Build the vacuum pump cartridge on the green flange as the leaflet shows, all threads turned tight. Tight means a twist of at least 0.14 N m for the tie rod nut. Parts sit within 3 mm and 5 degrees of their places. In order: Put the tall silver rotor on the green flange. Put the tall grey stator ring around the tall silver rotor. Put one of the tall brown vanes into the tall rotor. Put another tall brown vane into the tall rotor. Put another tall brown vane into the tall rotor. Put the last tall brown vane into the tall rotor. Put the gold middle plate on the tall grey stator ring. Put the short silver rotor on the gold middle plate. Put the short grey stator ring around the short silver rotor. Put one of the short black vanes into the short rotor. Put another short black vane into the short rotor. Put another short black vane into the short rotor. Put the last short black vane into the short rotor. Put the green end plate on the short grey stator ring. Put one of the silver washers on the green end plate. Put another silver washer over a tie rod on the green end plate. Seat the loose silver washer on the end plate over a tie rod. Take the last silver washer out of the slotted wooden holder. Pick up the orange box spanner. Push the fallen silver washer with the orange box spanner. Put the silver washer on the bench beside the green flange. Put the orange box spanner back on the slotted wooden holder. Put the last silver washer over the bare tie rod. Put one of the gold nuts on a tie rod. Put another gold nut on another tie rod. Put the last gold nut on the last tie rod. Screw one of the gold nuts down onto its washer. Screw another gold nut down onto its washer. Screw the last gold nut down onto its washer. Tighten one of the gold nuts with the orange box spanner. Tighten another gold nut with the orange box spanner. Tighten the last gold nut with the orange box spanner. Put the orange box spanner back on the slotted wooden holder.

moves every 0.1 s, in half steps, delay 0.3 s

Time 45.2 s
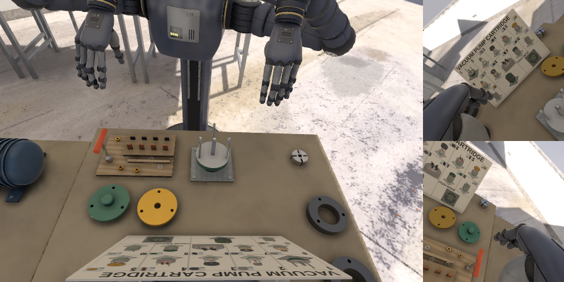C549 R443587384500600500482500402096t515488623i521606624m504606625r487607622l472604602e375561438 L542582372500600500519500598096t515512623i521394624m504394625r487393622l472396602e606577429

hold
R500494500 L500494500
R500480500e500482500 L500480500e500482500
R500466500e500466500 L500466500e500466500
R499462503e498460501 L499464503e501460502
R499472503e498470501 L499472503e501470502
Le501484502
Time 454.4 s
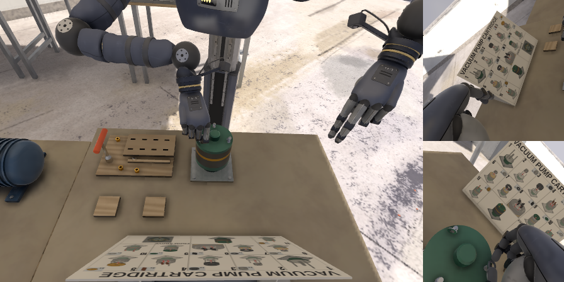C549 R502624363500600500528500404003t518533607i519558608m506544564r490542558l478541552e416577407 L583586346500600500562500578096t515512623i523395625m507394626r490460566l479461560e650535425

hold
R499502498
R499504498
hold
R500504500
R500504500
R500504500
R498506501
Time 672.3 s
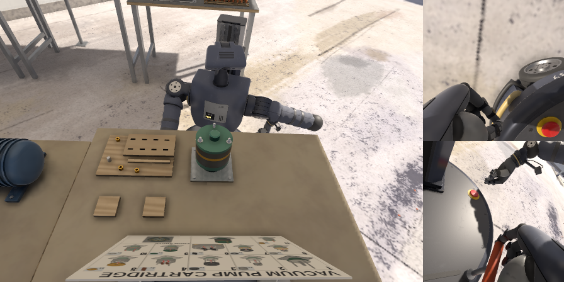C549 R553783457500600500575500566063t515493624i515597625m506544573r490540565l479539558e458733435 L600801534412547494453412497000t516455622i516442626m507457574r490460567l479461560e657713481

Rm500500497l500500498
Rm500500497r500500497l500500498
hold
Rm500500497r500501497l500501498
hold
R497502499m500500497l500501498
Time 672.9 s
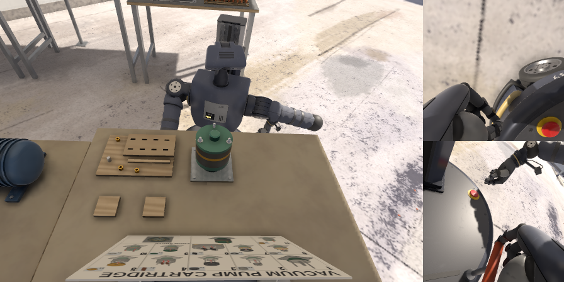C549 R553783457500600500575500566062t515494625i515596626m506544567r490540559l479540554e458733435 L600801534412547494453412497000t516455622i516442626m507457574r490460567l479461560e657713481

hold
Rm500501498r500501499l500501499
hold
hold
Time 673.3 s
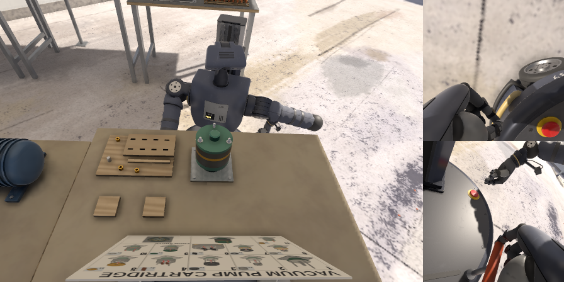C549 R553783457501600500575499566062t515494625i514596626m506545563r490541557l478542551e458733435 L600801534412547494453412497000t516455622i516442626m507457574r490460567l479461560e657713481

Ri501489501r500501499
R500500500
hold
R500498500
R500494500
R500490500
R500488500
R500488500
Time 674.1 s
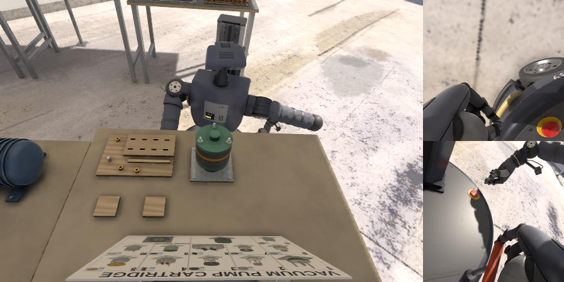C549 R553782457500600500575500566062t515494625i515596625m506545563r490542556l478542551e458733435 L600801534412547494453412497000t516455622i516442626m507457574r490460567l479461560e657714481

R500490500
R501490502
hold
R500498500
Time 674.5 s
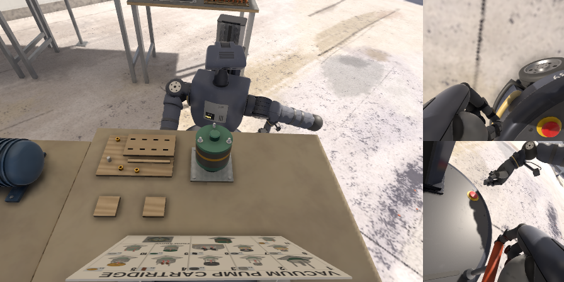C549 R553780457500600500575500566062t515494625i515596625m506545563r490542556l478542551e458732434 L600801534412547494453412497000t516455622i516442626m507457574r490460567l479461560e657713481

hold
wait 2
R500496500 L500496500
R500486500e502484496 L500486500e500488500
R500476500e503470498 L500476500e500476500
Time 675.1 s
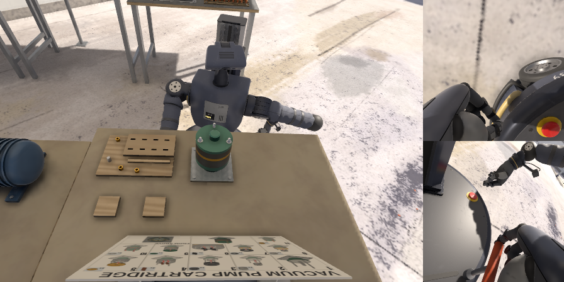C549 R553780457500600500575500566062t515494625i515596625m506545563r490542556l478542551e458732434 L600801534412547494453412497000t516455622i516442626m507457574r490460567l479461560e657713481

R500466500e503464501 L500468500e500466500
R500458500e502460499 L500460500e500460500
R500450500e502456496 L500450500e502454496
R500454500e502458499 L500454500e501458497
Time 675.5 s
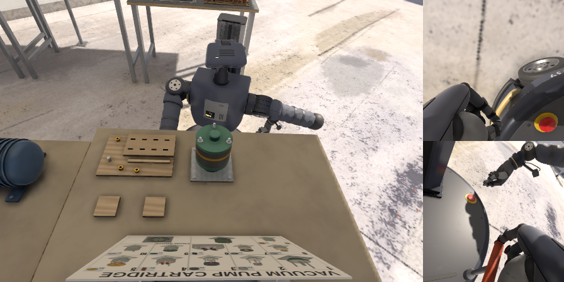C549 R553775457500600500575500566062t515494625i515596625m506545563r490542556l478542551e458726434 L600796534412547494453412497000t516455622i516442626m507457574r490460567l479461560e657709480

R500456500e503460501 L500458500e500458500
R500458500e502460499 L500460500e500458500
R500462500e502462499 L498462501e500462500
R498464501e501464502 L498464501e500464500
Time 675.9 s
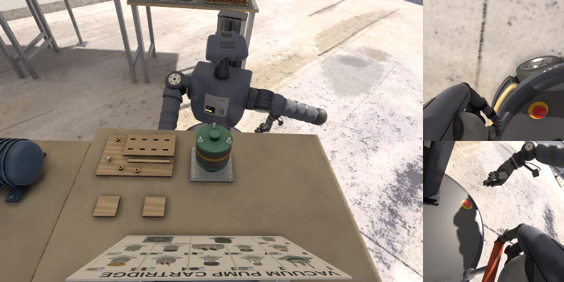C549 R553763457500600500575500566062t515494625i515596625m506545563r490542556l478542551e458717433 L600785534412547494453412497000t516455622i516442626m507457574r490460567l479461560e657699480

R498462501e501462502 L500462500e500462500
R500458500e502458499 L500458500e499458498
R500456500e502456499 L500458500e501458497
R500460500e503460501 L500462500e500460500
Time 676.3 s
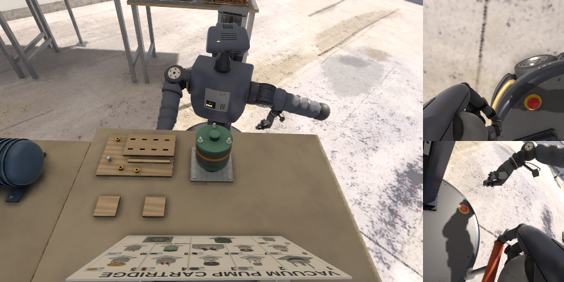C549 R553756457500600500575500566062t515494625i515596625m506545563r490542556l478542551e458708433 L600778534412547494453412497000t516455622i516442626m507457574r490460567l479461560e657691480

R500460500e503460501 L500462500e500460500
R500460500t501510502r500501500e502460499 L500460500e500458500
R500460500e502460499 L500460500e500460500
R500462500e503462501 L500460500e500462500
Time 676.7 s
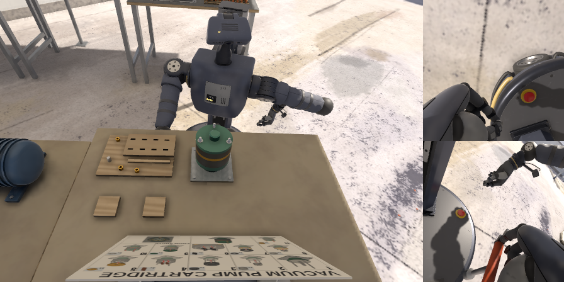C549 R553746457500600500575500566062t515494625i515596625m506545563r490542556l478542551e458699433 L600767534412547494453412497000t516455622i516442626m507457574r490460567l479461560e657682480

R500460500e503460501 L500460500e500460500
R500458500e502460499 L500460500e500460500
R498462501e500462500 L500464500e500462500
R498464501e501462502 L500464500e500464500
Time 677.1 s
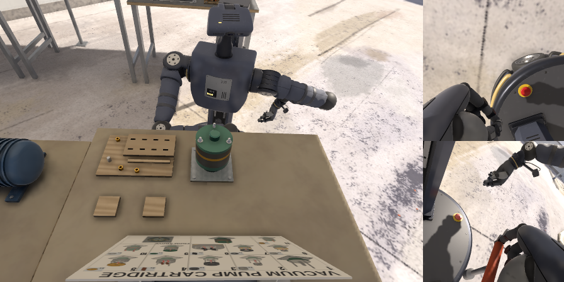C549 R553737457500600500575500566062t515493625i515596625m506545563r490543556l478542551e458690433 L600759534412547494453412497000t516455622i516442626m507457574r490460567l479461560e657673480

R500466500e501464502 L500466500e498464501
R500474500e502468503 L498476501e498470504
R500486500 L498486501e499480503
Le500494500
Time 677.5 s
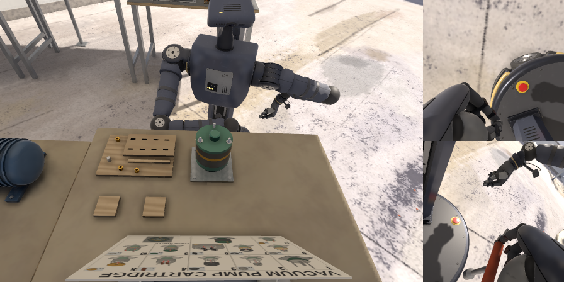C549 R553730457500600500575500566062t515493625i515596625m506545563r490543556l478542551e458682433 L600752534412547494453412497000t516455622i516442626m507457574r490460567l479461560e657664480

hold
hold
hold
L500500500
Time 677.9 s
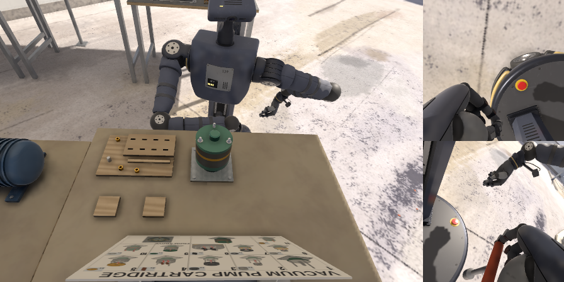C549 R553729457500600500575500566062t515493625i515596625m506545563r490543556l478542551e458680434 L600750534412547494453412497000t516455622i516442626m507457574r490460567l479461560e657662481

L500498500
R500492500 L500494500
R500486500e502486499 L500488500e500486500
R500480500e503478501 L500480500e500478500
R498474501e501474502 L500474500e500474500
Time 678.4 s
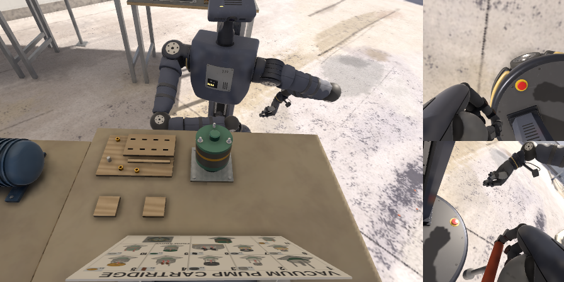C549 R553727457500600500575500566062t515493625i515596625m506545563r490543556l478542551e458680434 L600749534412547494453412497000t516455622i516442626m507457574r490460567l479461560e657662480

R498470501e501470502 L500470500e500470500
R500462500e502462499 L500464500e500462500
R500456500e502458499 L500458500e500458500
R500452500e502456499 L500452500e501456497
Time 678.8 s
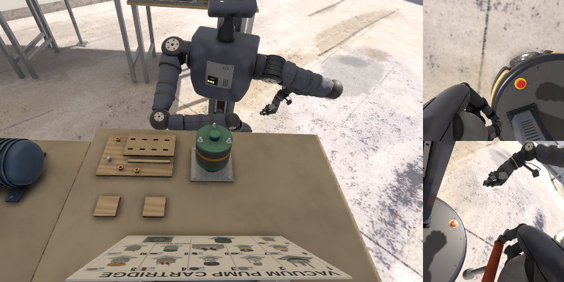C549 R553722457500600500575500566062t515493625i515596625m506545563r490543556l478542551e458674434 L600744534412547494453412497000t516455622i516442626m507457574r490460567l479461560e657656480

R500446500e502454496 L500446500e502452496
R500452500e502458496 L498454501e501458497
R500462500t499509502e503464501 L498464501e500464500
R500466500e501464502 L500466500e500464500
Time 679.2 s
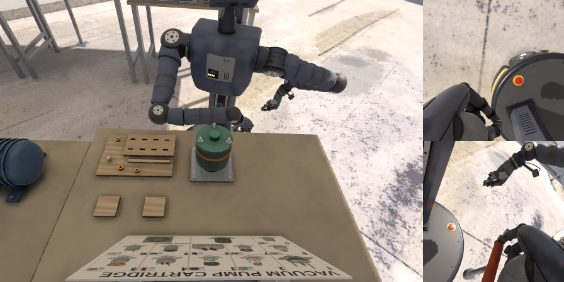C549 R553710457500600500575500566062t515493625i515596625m506545563r490543556l478542551e458664433 L600732534412547494453412497000t516455622i516442626m507457574r490460567l479461560e657646480

R500462500e500462500 L500462500e500460500
R498458501e502460499 L500460500e500460500
R498460501e502460499 L500462500e500462500
R500464500e503462501 L500464500e500462500
